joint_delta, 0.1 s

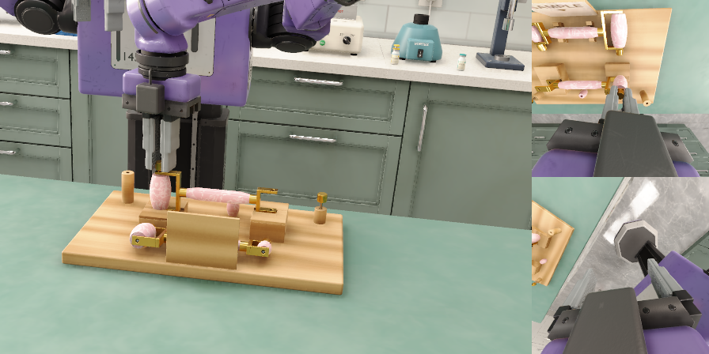R joints 147 39 79 123 105 109 -90, 290 -83 255, 0 0 -100, -72 -70 0, 94. L joints 119 19 61 81 92 94 -172, 551 73 107, 1 1 -100, -26 -96 -1, 13. Torso joints 669. Camera 1467 229 437, -94 -1 -35, -4 100 7

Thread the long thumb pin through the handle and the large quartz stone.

R500501500502500500501500 L447533579510407546495487
